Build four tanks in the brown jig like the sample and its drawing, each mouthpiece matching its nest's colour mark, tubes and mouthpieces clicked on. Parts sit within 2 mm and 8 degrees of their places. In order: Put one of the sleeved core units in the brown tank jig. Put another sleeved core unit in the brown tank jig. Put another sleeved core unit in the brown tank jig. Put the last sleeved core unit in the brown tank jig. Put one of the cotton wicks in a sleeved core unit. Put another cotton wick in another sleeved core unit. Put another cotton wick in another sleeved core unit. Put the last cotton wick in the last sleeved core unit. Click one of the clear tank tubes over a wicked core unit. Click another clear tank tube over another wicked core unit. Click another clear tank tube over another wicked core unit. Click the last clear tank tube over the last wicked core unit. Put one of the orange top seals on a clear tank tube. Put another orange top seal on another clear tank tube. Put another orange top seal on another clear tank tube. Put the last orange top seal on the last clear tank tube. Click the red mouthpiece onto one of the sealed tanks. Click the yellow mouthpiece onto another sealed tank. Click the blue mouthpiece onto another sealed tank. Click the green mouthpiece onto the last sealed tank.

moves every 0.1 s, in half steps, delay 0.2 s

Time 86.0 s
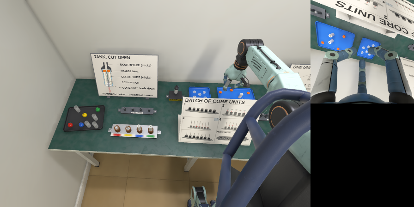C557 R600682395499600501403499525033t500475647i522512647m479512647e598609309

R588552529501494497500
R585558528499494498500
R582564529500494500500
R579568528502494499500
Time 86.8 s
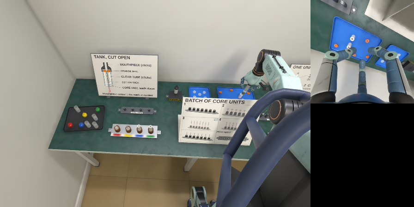C557 R635710407500600500401500515033t500475647i522512647m479512647e614632325

R531584509502494499500
R517570506502496499500
R508548503
R502528499
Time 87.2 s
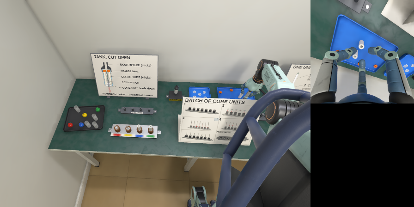C557 R643728410499600500401499510033t500475647i522512647m479512647e619644330

R500514500
R498506501
hold
R500500500
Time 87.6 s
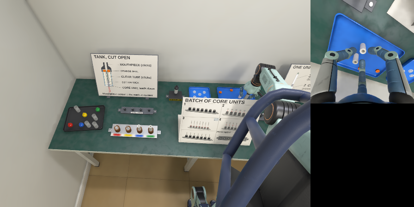C557 R643732410500600500401499510033t500475647i522512647m479512647e619645330

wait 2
R499504498
R499508498
R499510498
R500514500
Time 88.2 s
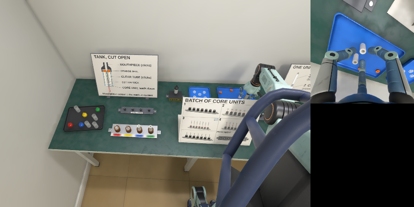C557 R643733410500600501401500510033t500475647i522512647m479512647e619645330

R500518500
R500522500
R500518500
R498512501
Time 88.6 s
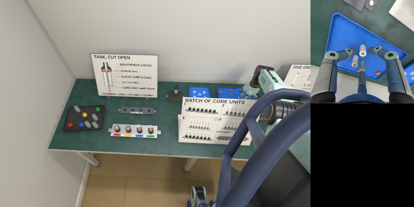C557 R643736410500600500401500510033t500475647i522512647m479512647e619647331

hold
R500504500
hold
hold
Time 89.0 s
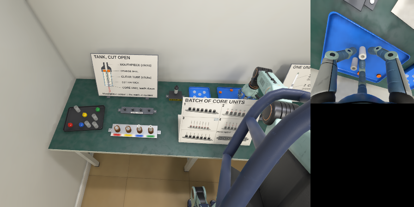C557 R643739410500600500401500510033t500475647i522512647m479512647e619648331

hold
Rt500505500i495497500m505497500
hold
Rt500505500i495497500m505497500
Rt500505500i495497500m506497500
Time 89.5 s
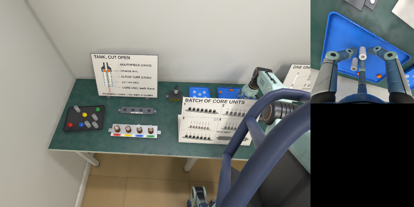C557 R643739410500600500401500510026t500479647i518511647m482510647e619648331

Rt500505500i495497500m506497500
Rt500505500i495497500m506497500
Rt500501500m502499499
Rt500503498i495497497m505496497
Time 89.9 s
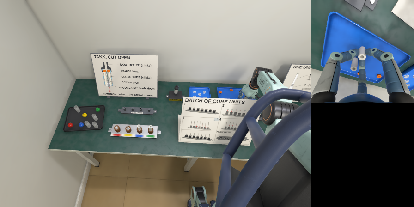C557 R643739410500600500401500510016t500484647i514508648m487508648e619648331

Rt500506497i492495495m508495495
hold
R500492500i494496496
R500478500
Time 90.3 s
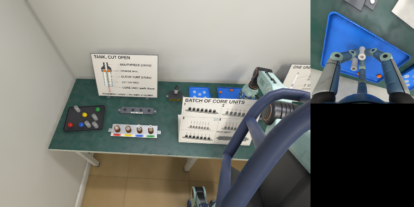C557 R643739410500600500401500510014t500484647i513507647m488507647e619648331

R497456499
R495432498
R485416495
R476408492
